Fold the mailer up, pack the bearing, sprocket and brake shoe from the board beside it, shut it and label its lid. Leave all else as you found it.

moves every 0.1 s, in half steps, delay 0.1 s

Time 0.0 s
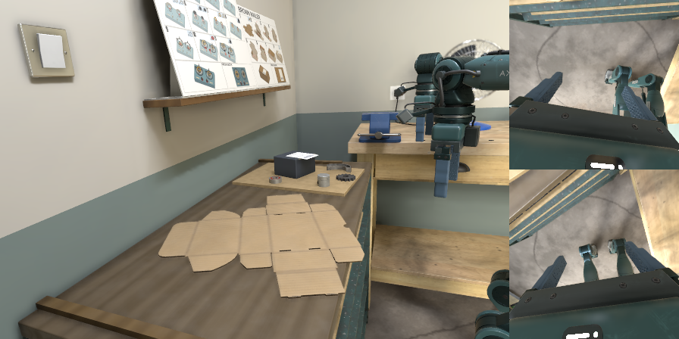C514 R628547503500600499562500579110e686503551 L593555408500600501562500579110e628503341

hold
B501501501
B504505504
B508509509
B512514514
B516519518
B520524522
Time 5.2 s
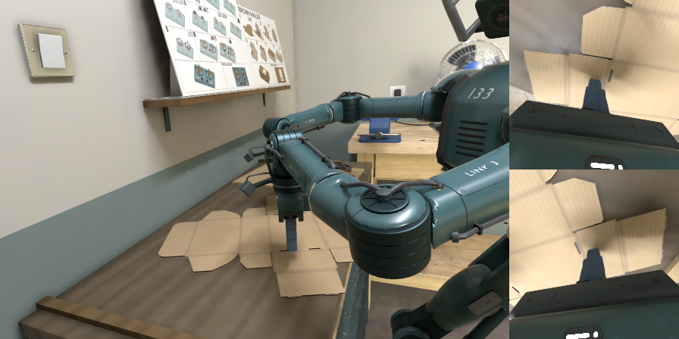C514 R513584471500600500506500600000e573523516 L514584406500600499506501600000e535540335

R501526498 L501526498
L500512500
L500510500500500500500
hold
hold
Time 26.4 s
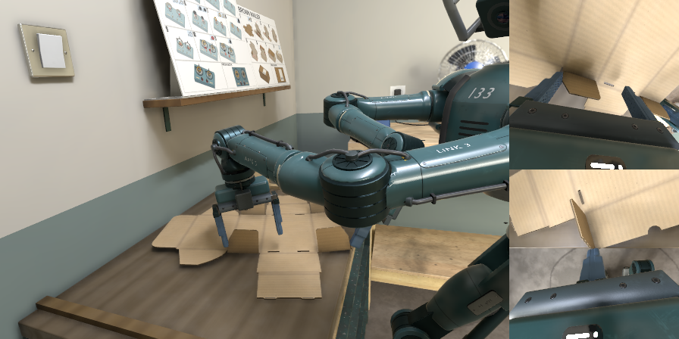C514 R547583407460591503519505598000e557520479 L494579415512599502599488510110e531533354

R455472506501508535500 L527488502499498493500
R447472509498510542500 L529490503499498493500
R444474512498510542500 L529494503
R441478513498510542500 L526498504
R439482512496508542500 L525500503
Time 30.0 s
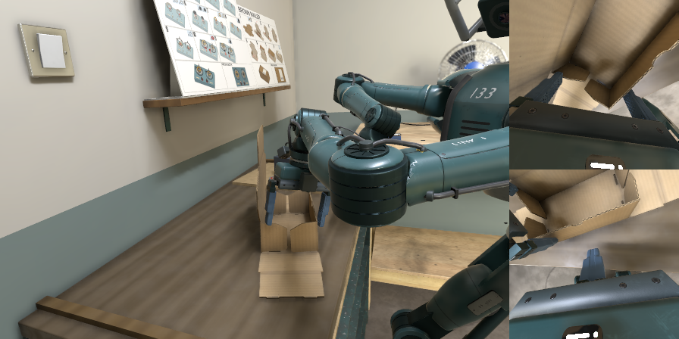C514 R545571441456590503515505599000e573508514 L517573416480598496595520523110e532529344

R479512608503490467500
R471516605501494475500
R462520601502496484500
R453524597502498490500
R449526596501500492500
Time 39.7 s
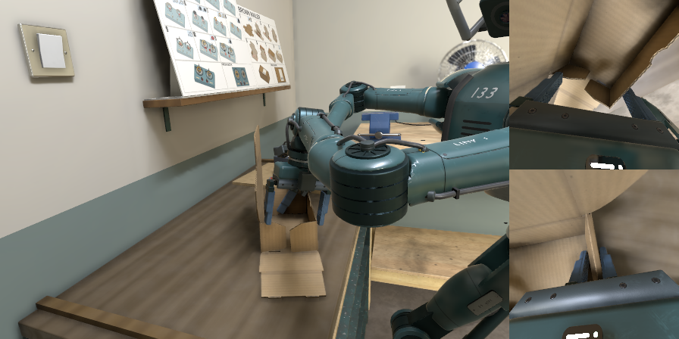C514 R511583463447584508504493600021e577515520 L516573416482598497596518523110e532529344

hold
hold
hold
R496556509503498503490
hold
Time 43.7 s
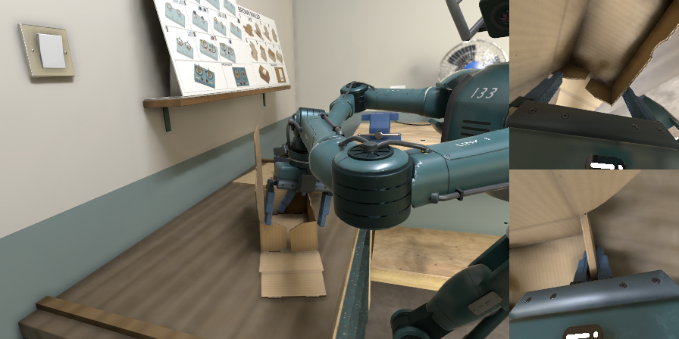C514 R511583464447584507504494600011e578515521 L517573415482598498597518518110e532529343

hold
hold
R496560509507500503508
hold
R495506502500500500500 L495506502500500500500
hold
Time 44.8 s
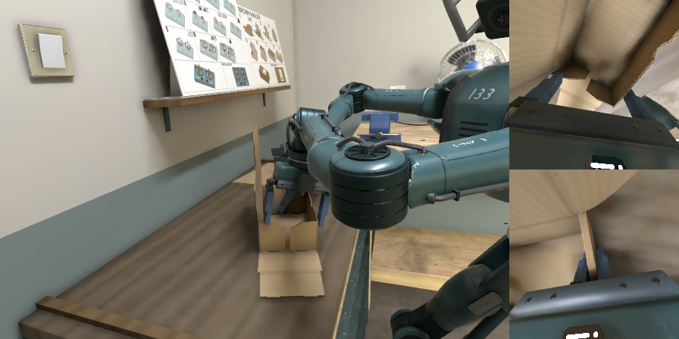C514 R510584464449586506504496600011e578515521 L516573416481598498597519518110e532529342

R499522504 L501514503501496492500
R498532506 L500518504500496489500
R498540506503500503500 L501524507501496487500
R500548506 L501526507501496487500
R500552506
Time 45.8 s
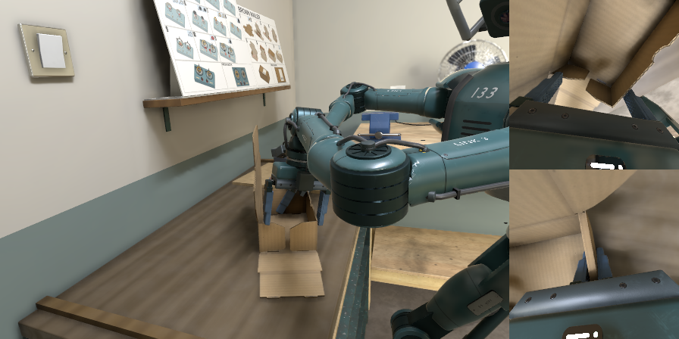C514 R510584464449586505504496600012e578516521 L516573416483599497596517520110e532529344

hold
R498554510
hold
R498554510507498505500
hold
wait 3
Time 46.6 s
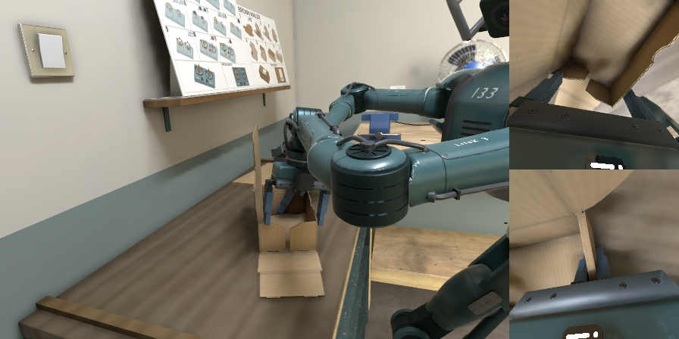C514 R510584464449586505504497600010e578516521 L516573416483599497596517521110e532529344

R498554510507498505509
hold
R497554507
hold
hold
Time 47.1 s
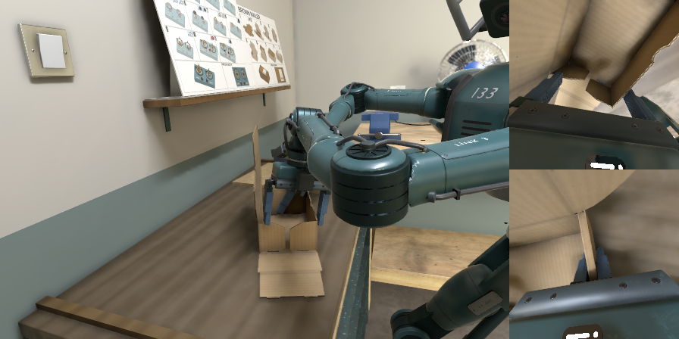C514 R510584464449586505504496600011e578516521 L516573416483599497596517521110e532529344

hold
R497556507507500505510
R497556507509500506500
R497556507510500506500
R497556507510502506500
hold
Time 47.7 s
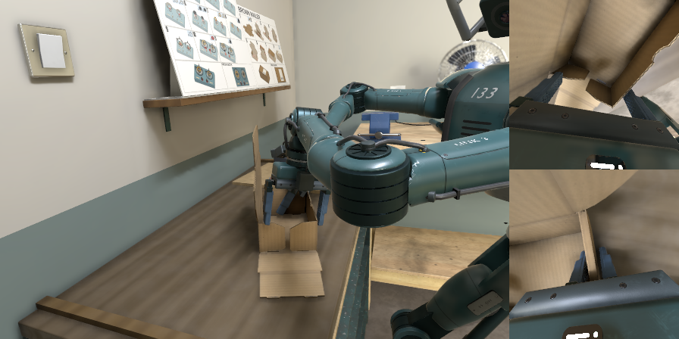C514 R510585464450586507503494600021e578516521 L516573416483599497596517521110e532529344

R496556505506502507491
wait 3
R496554509510506508497
hold
hold
R496538509508506507494
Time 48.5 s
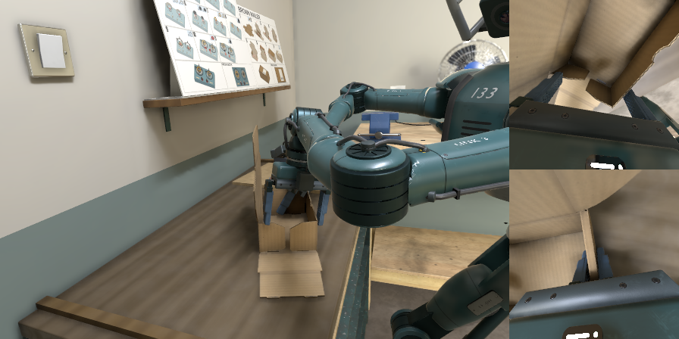C514 R510585464450587505501495600014e578516521 L516573416483599497596517521110e532529344

R497522512
R497518512
hold
R496536511
R496556516
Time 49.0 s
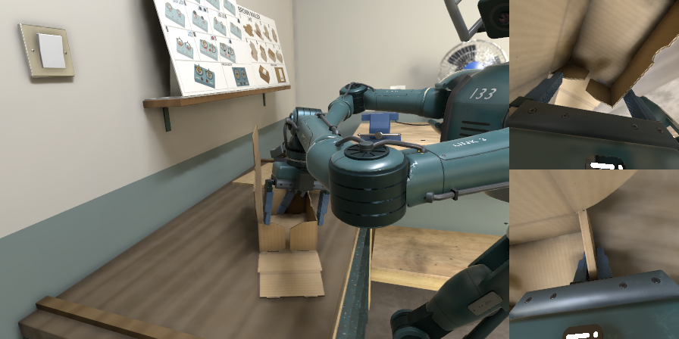C514 R511585464451587506503495600012e578516521 L516573416483599497596517521110e532529344

R495570517
R496580520
R495508502499500497500 L492506503499500497500
R495508502499502497504
R488506504504498506500 L495506502
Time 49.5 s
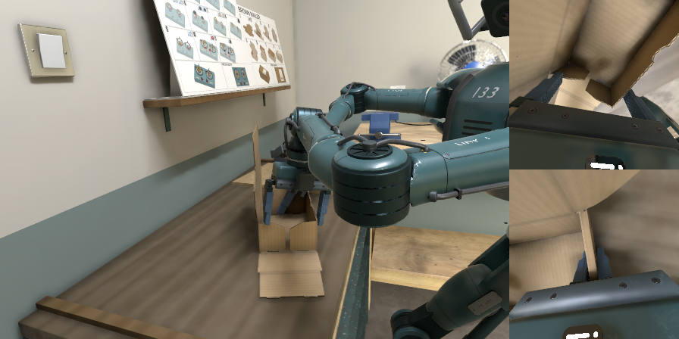C514 R511585464453588505503496600011e578516521 L516573416483598496596518520110e532529344

R497506503
hold
R496506505506500507510
R492502503506500513500 L502512501
R490502504506500517500 L504516501502500494500
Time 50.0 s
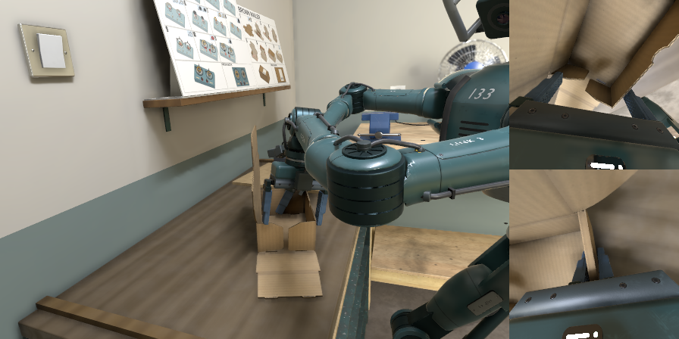C514 R510584464453588504502497600019e578516521 L515573416483598496596518520110e532529344

R488500504505500519500 L506522502504500491500
R488498504505502519500 L507526503502500490500
R485496505505502519491 L507528503
R485498505505502519500 L508528501500500489500
R489512506505502515500
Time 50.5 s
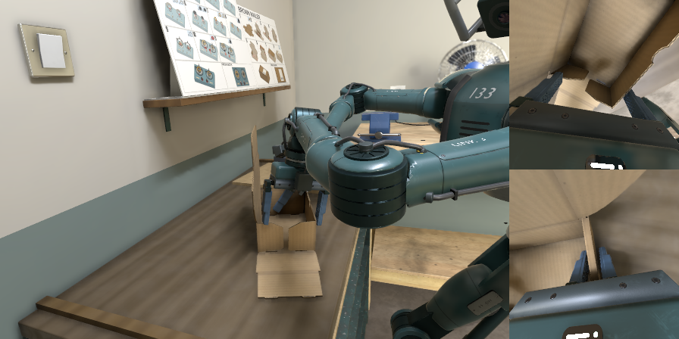C514 R508582464442581506502494600020e579516522 L515573416483598497596517521110e532529344

R493528508
R494542509
R496554511504502501500
R495562513506502500500
R495566513
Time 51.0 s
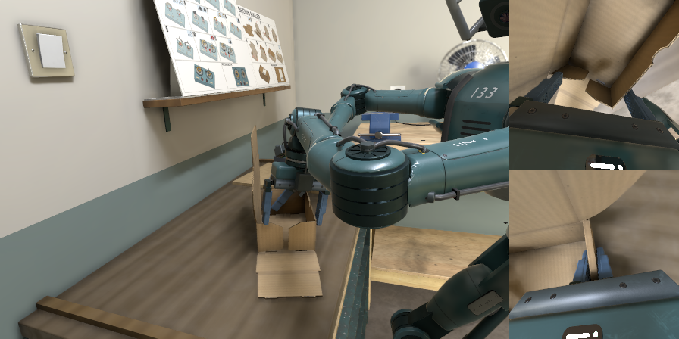C514 R507582465437577507503493600013e579517522 L515573416482598498596518521110e532529344

R495566513
R495506502501500498500 L493506501501500498500
R493506501500500500500
hold
L500506500500500496500
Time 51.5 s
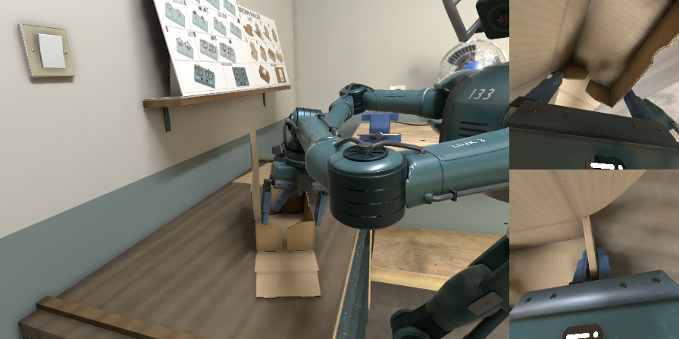C514 R507582464441581506502494600013e579517521 L514573416481598498596519521110e532529343

hold
R499508504501500507517
R496514509512500509500 L501510503500500496500
R493522517524502510500 L503514503499500493500
R494528519529502507500 L503520503500500489500
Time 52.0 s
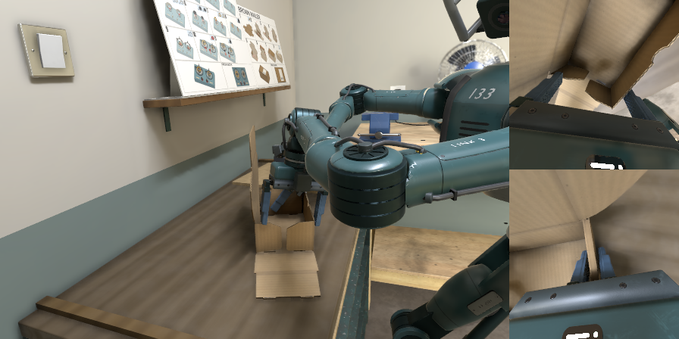C514 R506582465439579508502492600022e578517521 L514573416482598497596519521110e532529344

R494530519528502505500 L505524504501500487500
R496538520524504505500 L504526506501502487500
R496548522 L505528504
R496556522
R495562524
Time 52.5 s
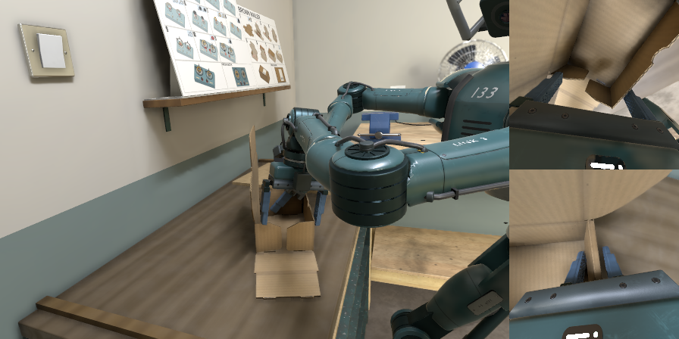C514 R506581465437576518500476597032e575515517 L514573416482598497596518521110e532529345

R495564524
hold
hold
R492508503499500497500 L492506503499500497500
hold
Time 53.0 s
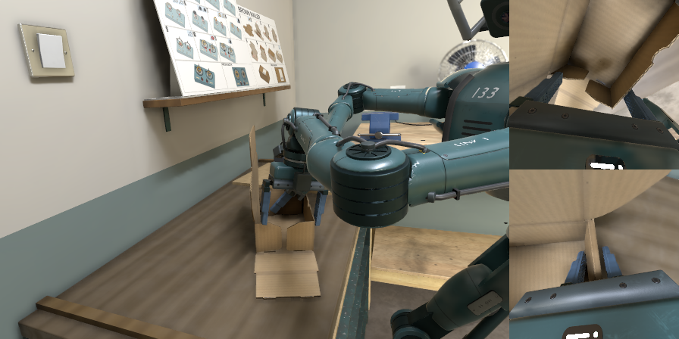C514 R506582465437576517499477597031e575516518 L514573416482598497596518521110e532530345

L495506502501500498500
R498506506505502509500 L502506501
hold
hold
R504504501497506492500 L501516503501500492500
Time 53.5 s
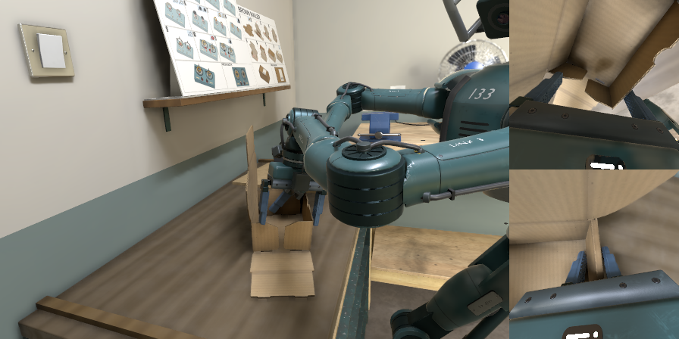C514 R505581465438577517498478597030e575515518 L513573417482598497596519521110e532529345

R509500499490512481500 L504526506501502487500
R510494496485514477500 L502528505501502487500
R509488495484512474500
R507488494484510474500
R507490492484510474500 L503528503
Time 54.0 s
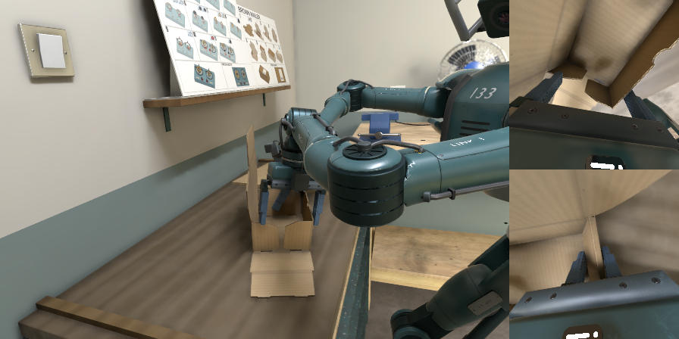C514 R508580464455588512504488599030e575513517 L514573417483598496596517521110e532529345

R504494495
R501498498496502494500
hold
R497502501 L503528503503502488500
R497502501500500500490 L503528503503502488494
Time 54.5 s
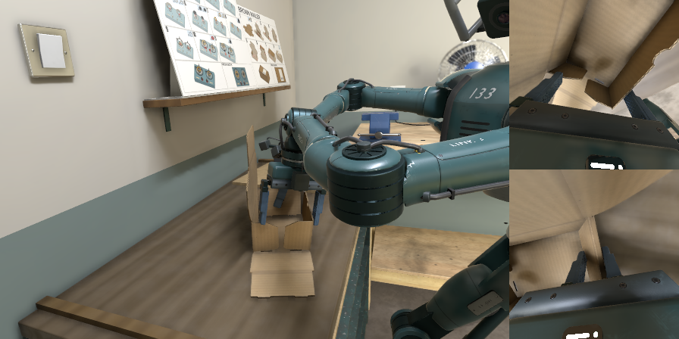C514 R509578463463593508507494600030e574513516 L514573417483598496596517521110e532529345

R497504501500500500490 L500528504
R496506500499500502490 L499528504
R486514499499500513500
R476522501499498523500
R469532503497498529500
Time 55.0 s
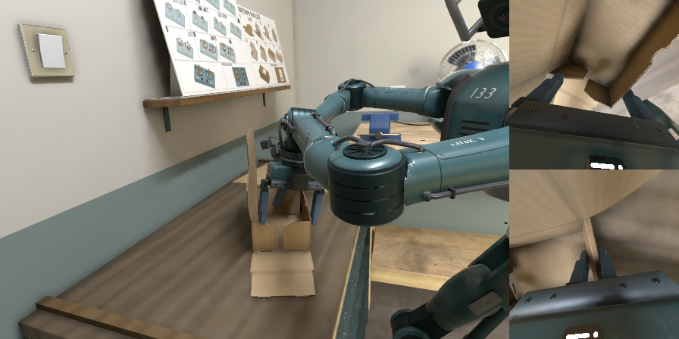C514 R508578464458590508507494600020e575513517 L513573417483598497596518521107e532529345

R470538505497498529500
R479546504497498518500
R490544503
R497504501501500498500 L496502500500500500500
hold
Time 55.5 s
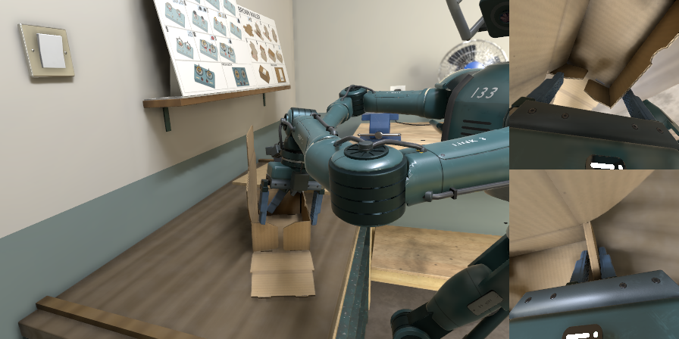C514 R504583464444583506506498600019e577518520 L513573417482598497596518521106e532530345

hold
hold
hold
R500520500499500502500 L504514501501502492500
R502536501498498499500 L507522503501502487500
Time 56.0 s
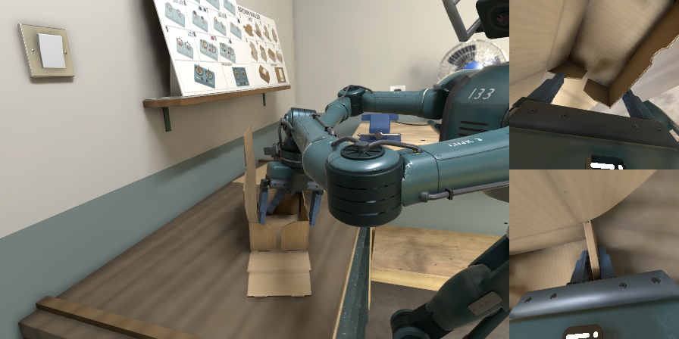C514 R503583464445583506507497600019e577518520 L512573417482598497596519521105e531529345

R502540501 L507524503501502487500
R502540501
hold
hold
L503530503500502489492
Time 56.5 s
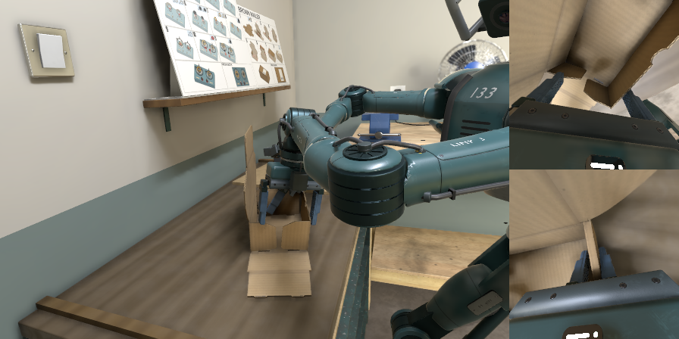C514 R504584464446584505506498600019e577518520 L513573417483598497596517521106e532530345

L500534504
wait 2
L506536502
hold
L506536502501502487507
hold
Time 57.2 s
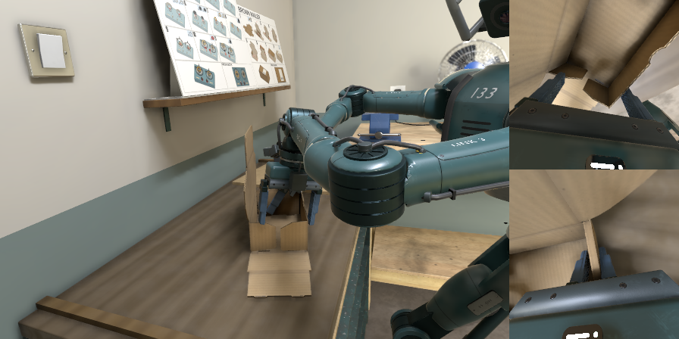C514 R504584464446584505506498600019e577518519 L512573417482598497596518521102e532530345

hold
R500534504505500504490
R499532508507498505490
R498532510509498506490
R498530510510498506500
R498530510 L506536502499502487500
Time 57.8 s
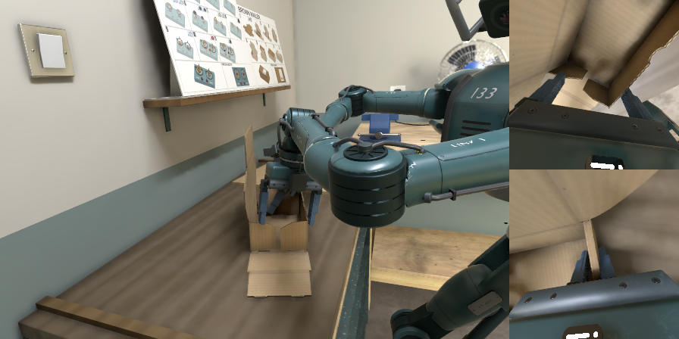C514 R504584464446584505506497600018e576518519 L512573417482598498596518521102e532530345

R498530510510498506500
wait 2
R498524510
R498518510509500504500
R500510511510500502500
R500506511
R501504509
hold
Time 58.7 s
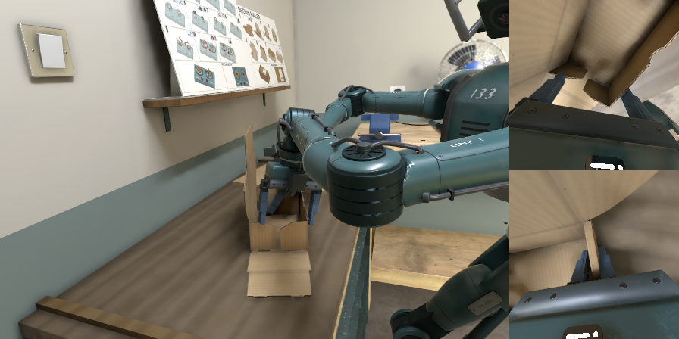C514 R504584464446584505506497600018e577518520 L512573417482598497596518521102e532530346

R497504507511498500500
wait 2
R497504507510498502509
hold
R497502507508498501500
R497494503497500503500
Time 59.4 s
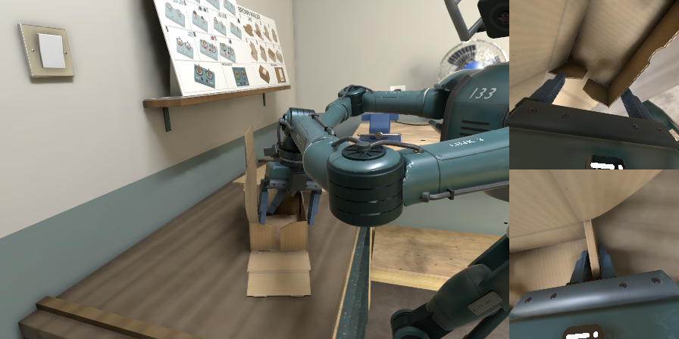C514 R504583465446584507505495600019e576518519 L512573418482598497596518521101e531530346

R496486499490500504500
R496484499
hold
hold
hold
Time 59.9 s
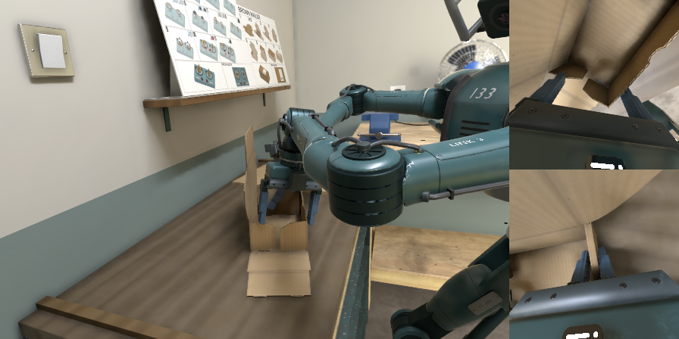C514 R504581464445583504505499600017e578517521 L512573418482598497596518521101e531530346

hold
R497502503498500499492
R496502505498500499492
R496502505500500500484
hold
hold
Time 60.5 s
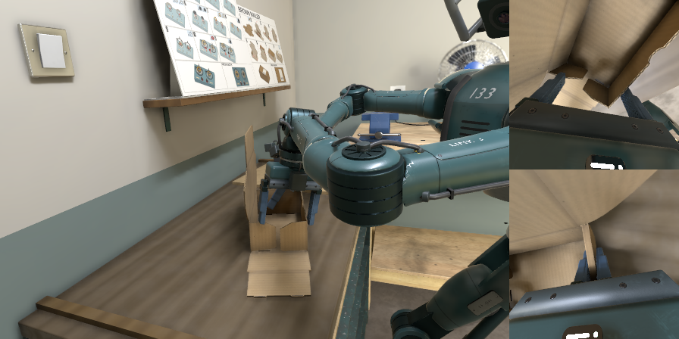C514 R504581465445584503505500600009e578517521 L512573418482598497596518521101e532530346

hold
hold
R497520501502498501506
R497538503504498501500
R497552503503498503500
R496562505502500505500
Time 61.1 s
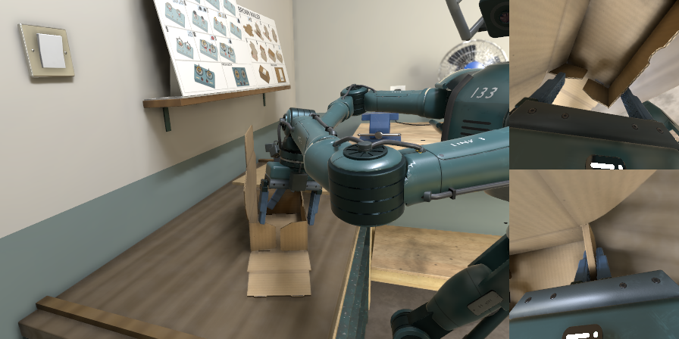C514 R504581465443582504505499600010e578518521 L512573418482598497596518521101e532530346

R498560506503500514500
R499556504503498525500
R501556503504498523500
hold
hold
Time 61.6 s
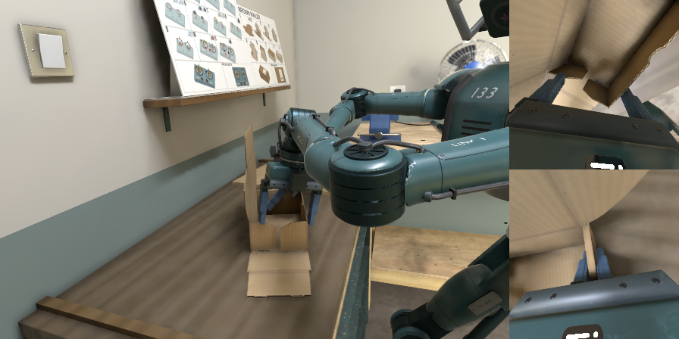C514 R502582466434575506505497600010e579520522 L512573418482598497596519521101e531530346

hold
R507550503499500504500
R506540500498500499500
R504528500501500498500
R504518500501498496500
R502516501
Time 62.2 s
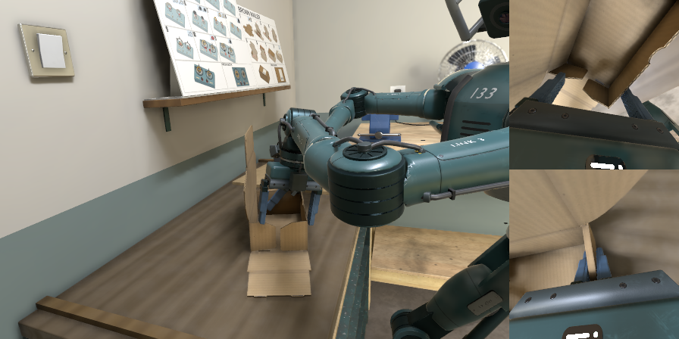C514 R502582465436577505506499600010e579520522 L512573418482598497596519521101e531530346

hold
hold
R502516501502498501490 L526510495500502485490
L542488487501500486500
L547480469503488486460
R500518504 L526476450505472493460e508482447
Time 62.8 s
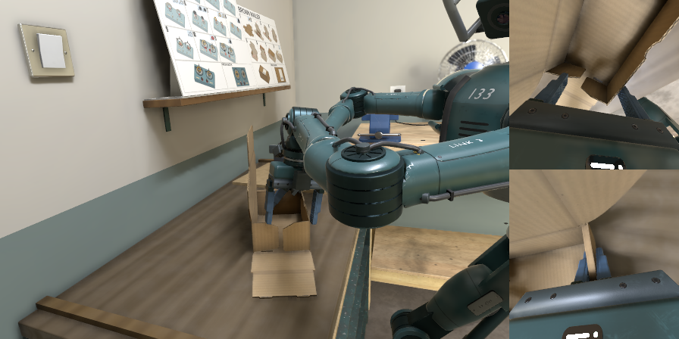C514 R503582465437577503504499600009e579520522 L516572417485599497597516520091e532530344

L508488443506464496460e512476438
L491498441506462496460e515484441
R500514504 L478506442504464495460e517498446
R503510503502502501500 L470510441503464497460e518504449
R514510503502508501500 L465510443504464500460e519504452
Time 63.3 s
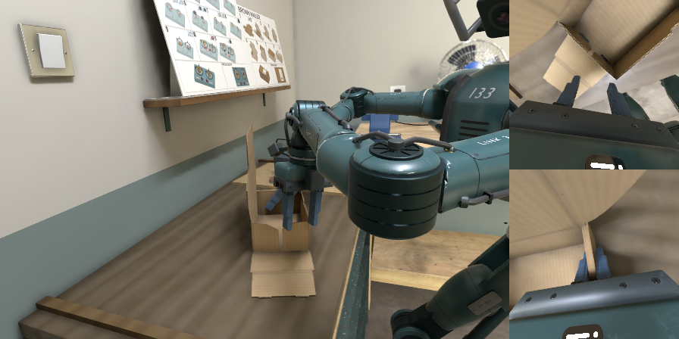C514 R503582465437577504504499600009e579519522 L518569402489599498587510548047e535526330

R525510501502514501500 L463510442504464500462
R532510502502516501500 L463510442504464500500
R530510501502516501500 L465512441504464500500
R521514502 L465510441504464500500
R511518500 L465510443504464500500
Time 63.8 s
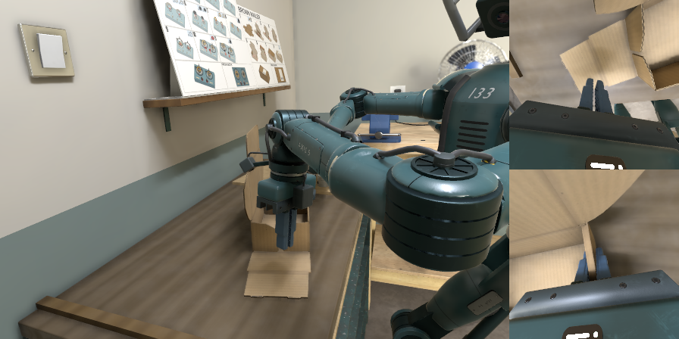C514 R508582465438577510514499599009e579520522 L508572387490600499567507574002e540528318

L465510443504464500500
L466512444504464500500
L469518449504464500500
L474526457504464500500
R504520501 L484542474504464500500
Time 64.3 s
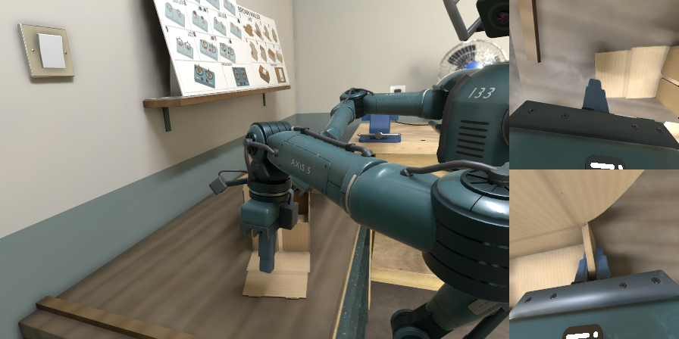C514 R509582465438578510516499599009e579520522 L499574373491600501539503592000e545529310

L493552491504466500500
L499540497503478499500
hold
hold
L499502502
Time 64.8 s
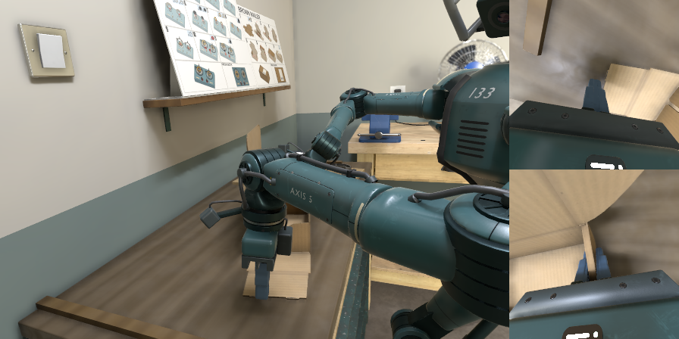C514 R509582465438577510515499599009e579520522 L497583369491600502517500599000e547533308

hold
hold
L497502501
hold
hold
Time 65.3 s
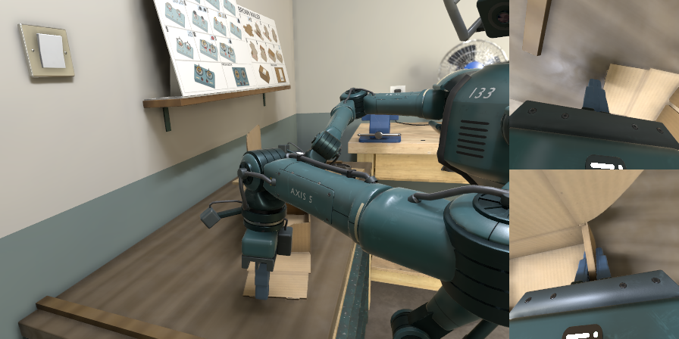C514 R509582465438578510515499599009e579520522 L497583369491600502517500599000e547533308

hold
L507524505500498500500
L513544511499494502500
L513536516
L507512520
L507510524
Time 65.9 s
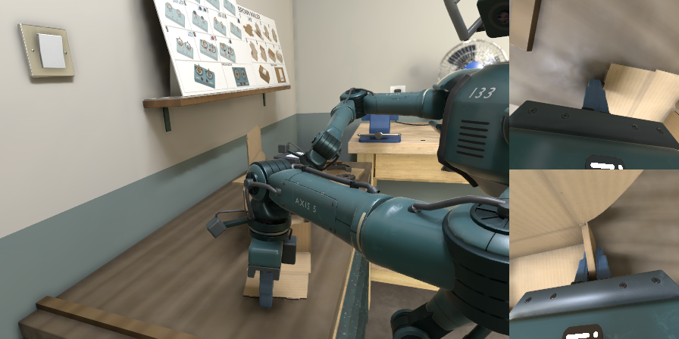C514 R509582465438578510515499599009e579520522 L499588370490599501514501599000e548535308

L507504526503502497500
L503488519508502497500
L503470519512500498500
L502450527514500497500
L504444538516502498500
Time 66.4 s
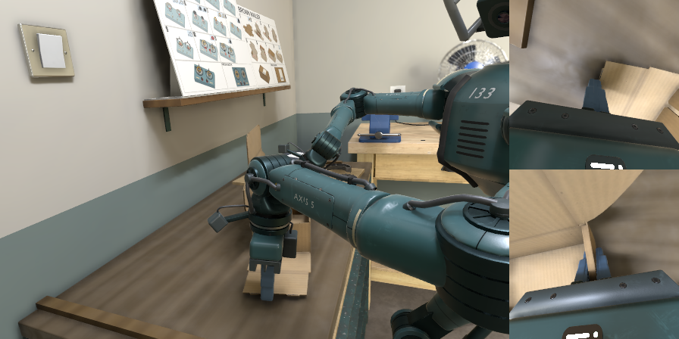C514 R509582465438578510516499599009e579520522 L499585373491600503514498599000e547534309

L505450552519502497500
L508462557519502497500
L506482545
hold
hold
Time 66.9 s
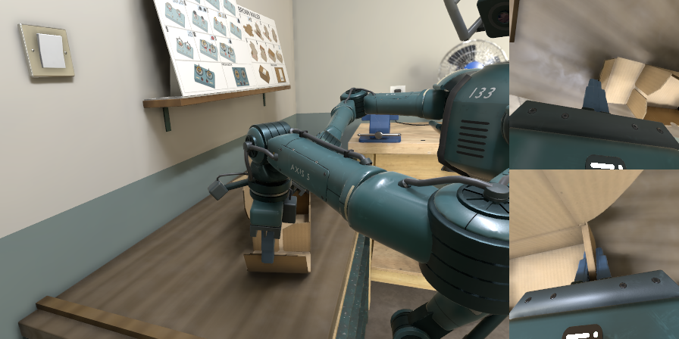C514 R509582465438578511516499599009e579520522 L501574382492599514515487598000e545532312

hold
L500510511516500498540
L501518520532500495540
L502520527539498494540
L504512534539498494540
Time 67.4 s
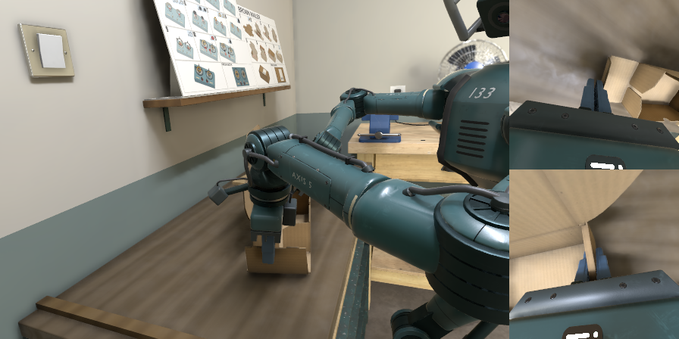C514 R509582465438578510516499599009e579520522 L501575385494597525514476596008e546534310

L504512538539500494540
L505518536539500494532
L505528536539500494500e520528487
Re495502496 L505532536538500496500e520528488
L505520536538498496500
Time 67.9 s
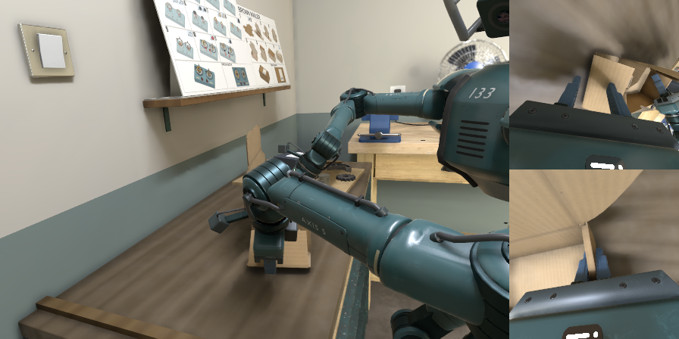C514 R509582465438578510516499599009e579520522 L503580393499582557512443582053e552541305

L504498534535494499500
L505486541525488508500
L505474541510482517500
L504462538496480522500
L505462543484480524500
